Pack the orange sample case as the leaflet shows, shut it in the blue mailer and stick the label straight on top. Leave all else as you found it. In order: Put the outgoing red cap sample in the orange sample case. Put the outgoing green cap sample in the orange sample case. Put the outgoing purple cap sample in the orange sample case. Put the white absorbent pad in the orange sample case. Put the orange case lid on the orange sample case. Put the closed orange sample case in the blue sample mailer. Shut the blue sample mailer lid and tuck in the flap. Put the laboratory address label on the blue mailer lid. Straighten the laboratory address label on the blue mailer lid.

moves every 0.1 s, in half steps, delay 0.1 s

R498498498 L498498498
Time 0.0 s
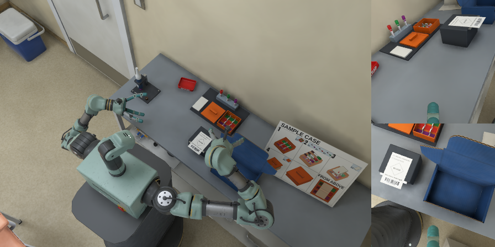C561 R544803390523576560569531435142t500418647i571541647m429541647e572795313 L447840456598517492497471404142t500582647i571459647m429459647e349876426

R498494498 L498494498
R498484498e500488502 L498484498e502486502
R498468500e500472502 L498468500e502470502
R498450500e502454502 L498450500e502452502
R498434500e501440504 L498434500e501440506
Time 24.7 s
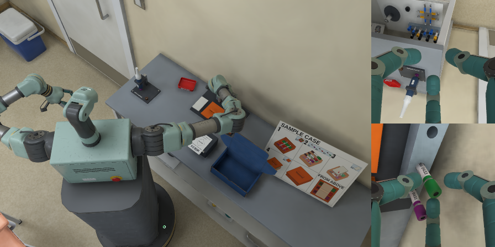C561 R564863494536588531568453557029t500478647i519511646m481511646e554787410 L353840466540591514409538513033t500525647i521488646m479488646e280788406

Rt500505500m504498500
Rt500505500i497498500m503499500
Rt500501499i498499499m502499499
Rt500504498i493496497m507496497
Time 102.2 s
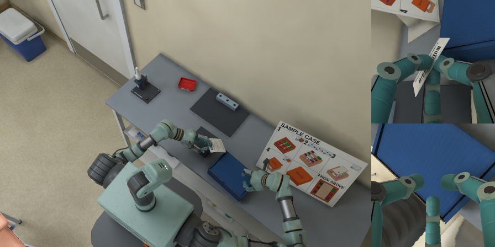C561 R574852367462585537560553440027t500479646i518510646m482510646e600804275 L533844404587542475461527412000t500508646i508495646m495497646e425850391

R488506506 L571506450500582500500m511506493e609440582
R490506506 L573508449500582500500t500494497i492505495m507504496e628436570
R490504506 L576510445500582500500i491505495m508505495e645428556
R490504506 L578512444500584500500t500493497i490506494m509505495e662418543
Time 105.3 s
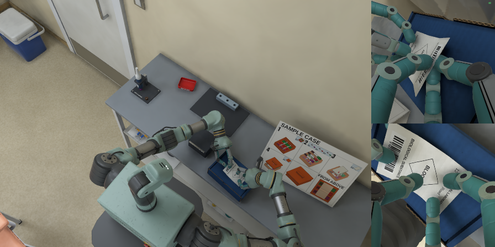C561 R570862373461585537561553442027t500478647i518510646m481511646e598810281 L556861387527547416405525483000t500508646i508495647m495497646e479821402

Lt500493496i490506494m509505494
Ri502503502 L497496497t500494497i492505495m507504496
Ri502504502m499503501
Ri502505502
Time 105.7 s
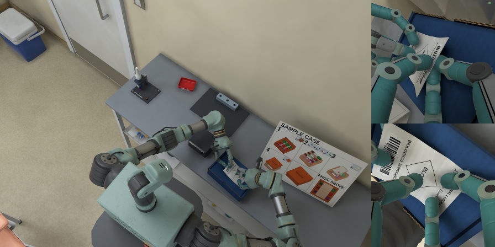C561 R570862373462585537561553442026t500478647i518508645m481509646e598810281 L556860386527547416405525483000t500508646i508495647m495497646e479820402

Ri503506503m499504502 Li503498500
hold
Ri504507503m499504502
Rm499505502 Li503499500
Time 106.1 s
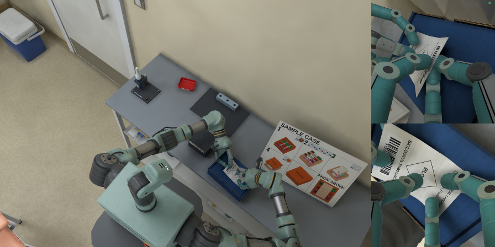C561 R570862373462585537561553442026t500478647i518509645m481510646e598810281 L556860386527547416405525483001t500507646i510494647m495497646e479820402

Ri504507503 Lt500495497i503499500
Ri505508503 Li503499500
Rm499505502 Li503498500
Ri505509503m499506502
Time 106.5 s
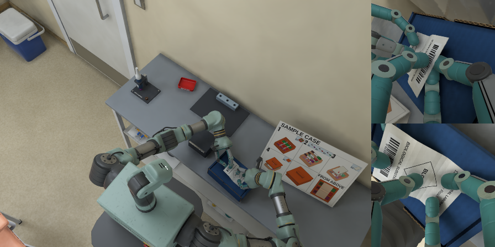C561 R570862373461585537561553442026t500478647i518509646m481510646e598810281 L556860386527547416405525483002t500507646i513493646m496496646e479820402

Ri506509504m498506502 Li503498500
Ri506509504
Ri506510504 Li503498500
Ri507510504m498506502 Li503498500
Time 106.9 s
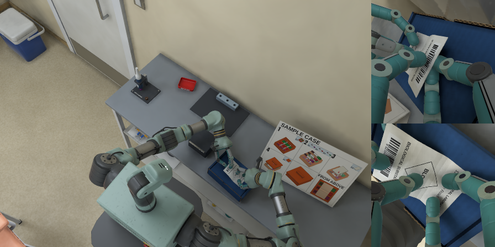C561 R570862373461585537561553442027t500478647i518510646m481511646e598810281 L556860386527547416405525483005t500507646i516491646m496496646e479820402

Li503498500
Li503499500
Ri508510504 Li502499500
Rm497506502
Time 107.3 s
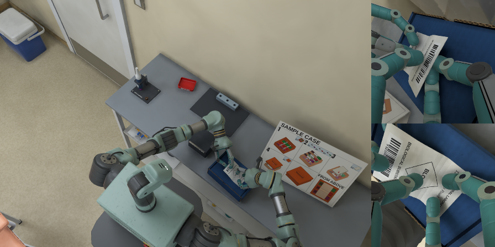C561 R570862373461585537561553442027t500478647i518510646m481511647e598810281 L556860386527547416405525483007t500507646i519489646m496496646e479820402

Ri509511504
hold
L498498500
Ri510511504
hold
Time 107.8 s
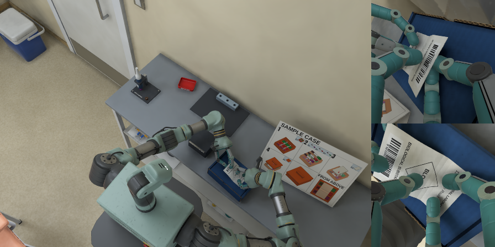C561 R570862373461585537561553442027t500478647i518510646m481511647e598810281 L556860386527547416405525483008t500507646i520489646m496496646e480820402

hold
Ri511512504
hold
Rm496506502
L496496501
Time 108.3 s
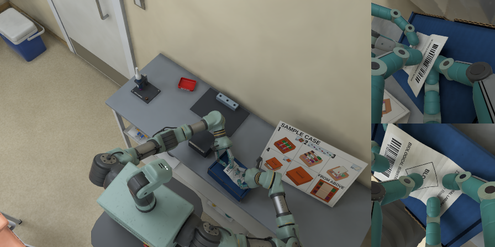C561 R570862373461585537561553442027t500478647i518511646m481511647e598810281 L556860386527547416405525483008t500507646i520489646m497496646e480820402

Ri512512504 L490496506
L485496511
L482498514
Rm495505502 L480498516
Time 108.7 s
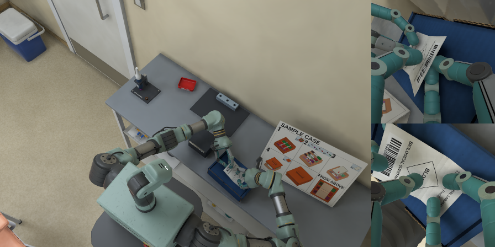C561 R570862373461584537561554442027t500478647i518511646m481511647e598810281 L555860387527547416405525483008t500507645i520489646m496495646e479820402

Ri513513504 L480496518
L480496518
hold
hold
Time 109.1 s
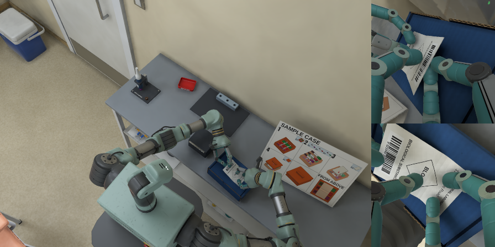C561 R570862373461584537561554442028t500478647i520510646m481511647e597810281 L554861388527547416404525484009t500505645i520489646m495493647e478821403

Ri511514504
Ri511514504
hold
R499510496498500500500
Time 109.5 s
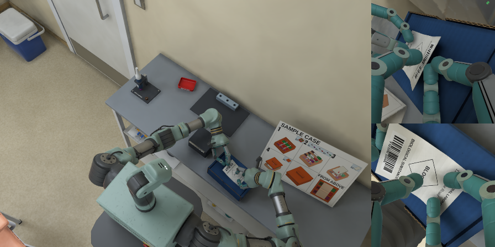C561 R570862373461584537561554442029t500478647i520511646m481511647e597810281 L552860390527547416405525483008t500506645i520489646m497495646e477821404

Rm495505502
R499508496 L496496501
R499494496i510515505 L488494508
R494478501 L478492516
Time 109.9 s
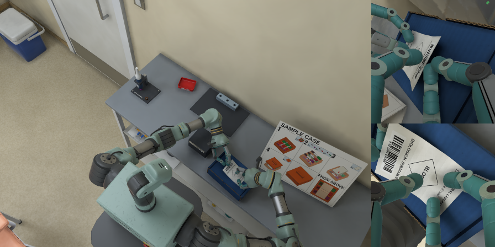C561 R570862373462584537562553442029t500478647i520511646m481511647e598810281 L552860390527547416405525483008t500506645i520489646m497495646e477821404

R472476524 L462484532
R448482548m499500500 L447474545
R441498552i506507501m503496499 L433462559
R449512542i502504500m504496498 L426454565500500500500
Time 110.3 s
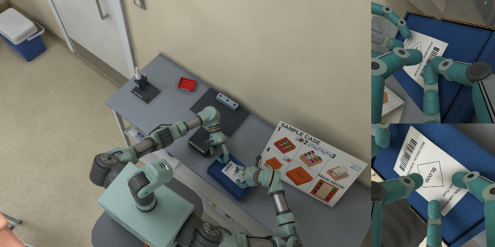C561 R567859377462585537562553442040t500478647i526522650m477515648e597811287 L548858394527547416405525483008t500506645i520489646m497495646e471821408

R468522522i499501499 L426450563
R482526508i497500499m502498499 L434448555
R490524500i497499500 L444452547
R492518498i498499501 L452458540
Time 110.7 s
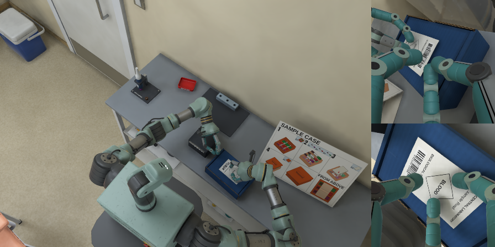C561 R563861381463585537562553442033t500478647i523517647m480512647e596813289 L538852404527547416405525483008t500506645i520489646m497495646e462820415

R492500498i500499501 L459464536
R487484501i501501502 L462470530
R466476521i501502502 L470476526
R450478540 L473480520
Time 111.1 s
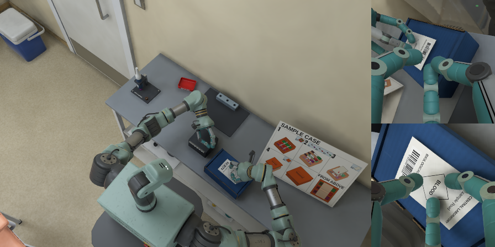C561 R562861381462585537562553442030t500478647i521514647m480511647e596812290 L532847409527547416405525483008t500506645i520489646m497495646e457817419

R449492542i499498499 L478484514
R460510532i499497499 L484488509
R478522517 L489490504
R488524508i499498499 L494492501
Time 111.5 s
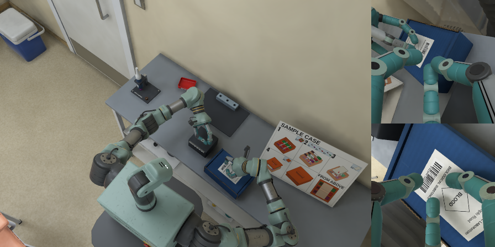C561 R556860387462585536562553442030t500478647i520512647m480511647e594814297 L529845412527547416405524483008t500506645i520489646m497495646e456816420

R496518501
hold
hold
Ri501503501m500502501
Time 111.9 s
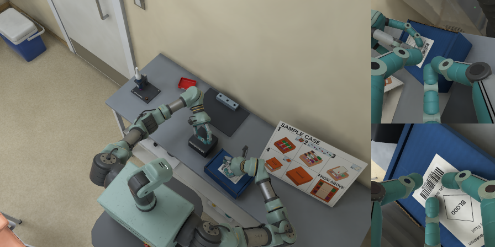C561 R555862387462585537562553442027t500478647i519508646m481509646e594815297 L529844412527547416404524483008t500506645i520489646m497495646e455816420

Ri501504502
Ri501505502m500503501
R496500499t500495500i505508502m496506501 Lt500510502i494503500m491498500
R497480497t500494500i507510502m494507501 L496494499t500518501i502499500m482493500
R499456494i508510502m493508501 L496490499t500521502i505497500m480491501
R517432477i509510502m493507501e518472486 L496486499
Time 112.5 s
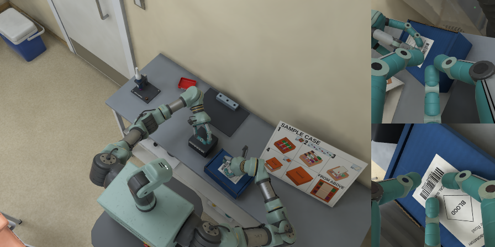C561 R555862387462585537562553442031t500474647i519510646m480511646e594815297 L529844412527547416405524483014t500514646i517490647m491494646e456816420

R540418458i504503500m498501500e527458463 L498484498t500507500
R563420432i500498500m501498500 L497482497
R581428414i498496499 L497484495
R592436404 L497484497
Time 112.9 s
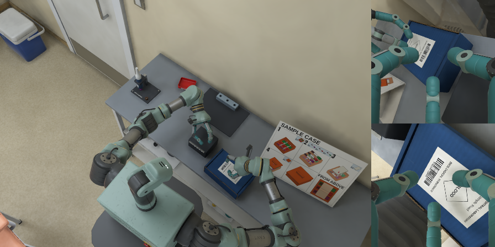C561 R561851382462585537562553442044t500472647i526517647m475516647e599808289 L529842412527547416405525483040t500528646i524486647m476486647e455815421

R596440401 L498486498
R594444404i499499500 L498486500
R586448409i499499500 L496488499
R573456422 L496488499
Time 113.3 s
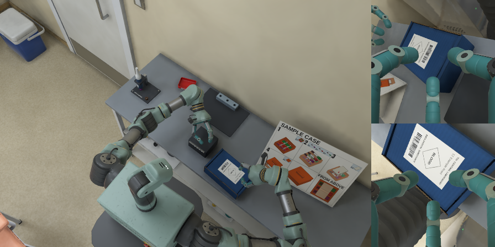C561 R575842367462585537562553442041t500472647i525515647m476515647e602798274 L529840412527547416405524483040t500528646i524486647m476486647e455814422

R560462436 L496490499
R538474457
L496494499
hold
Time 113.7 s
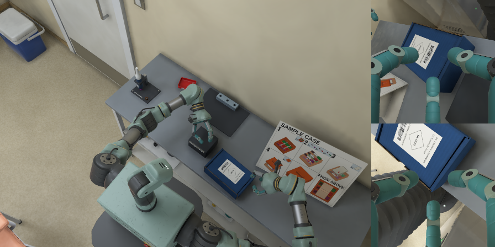C561 R584837358462585537561553442041t500472647i524514647m476515647e602792266 L529839412527547416405525483040t500528646i524486647m476486647e455814422

hold
hold
hold
R470508524
R441522552
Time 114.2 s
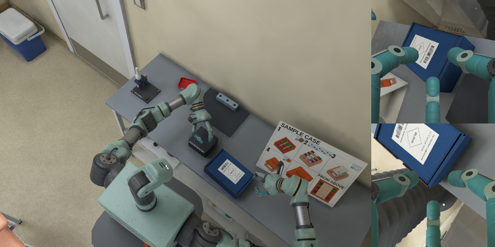C561 R585837357461585536561553442041t500472647i524514647m476515647e602792266 L529839412527547416404524483040t500528646i524486647m476486647e454814422

R405536585
R385546607 L496498499
R375552617
R375556617
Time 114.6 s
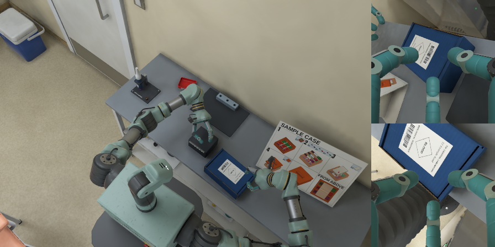C561 R573843369461585536562553442040t500472647i524514647m476515647e601801280 L529839412527547416404524483040t500528646i524486647m476486647e455814422

R381562606
R395568593
R416570571
R439568550
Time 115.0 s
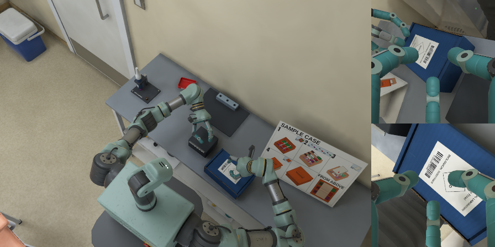C561 R556852385461585536562553442040t500472647i524514647m476515647e596811297 L529839412527547416404524483040t500528646i524486647m476486647e454814422

R465560529
R480548514
R491532504
hold
